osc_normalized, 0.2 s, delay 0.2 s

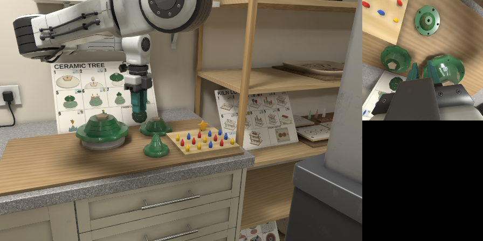R 752 -101 146, 0 0 -100, -44 90 0, 25. Base. Camera -157 291 450, 80 -50 -34, -52 -85 2

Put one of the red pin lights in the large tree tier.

[-0.169, -0.252, -0.066, -0.002, 0.003, -0.034, 0.46, 0.000, 0.000, 0.000]
